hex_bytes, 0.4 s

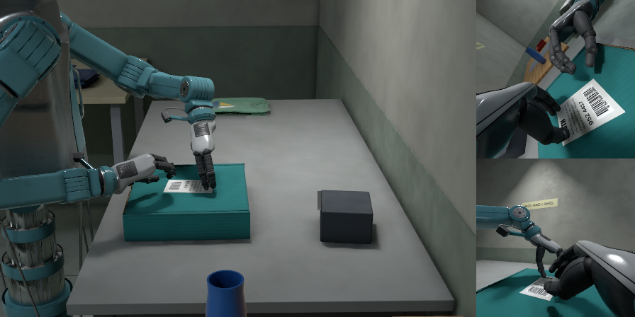R -182 569 1419, 43 52 74, 83 -54 -11, 18, tips 15 31 124, 21 63 125, 4 64 125. L -78 598 1456, 15 99 -4, -12 6 99, 36, tips 14 -21 125, 21 -72 125, 4 -73 125. Base. Camera 681, 0 35 94, 100 1 0

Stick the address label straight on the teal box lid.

87E80D8A1A396FF722EA880183B8028007AE8008007BB80A80080080080080080098D80F8007FA800800800800800800800800800
